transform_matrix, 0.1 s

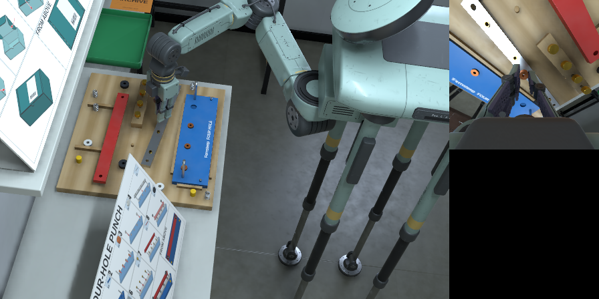R 645 -33 907, 1 0 -100, 70 -71 0, 15. Base. Camera 483 1234 2311, -2 -64 -77, -99 -9 10
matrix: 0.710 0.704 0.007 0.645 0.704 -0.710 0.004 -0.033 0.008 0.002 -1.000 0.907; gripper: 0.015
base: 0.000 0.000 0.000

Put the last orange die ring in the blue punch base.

matrix: 0.570 0.822 -0.003 0.616 0.822 -0.570 -0.003 -0.061 -0.004 -0.001 -1.000 0.906; gripper: 0.009
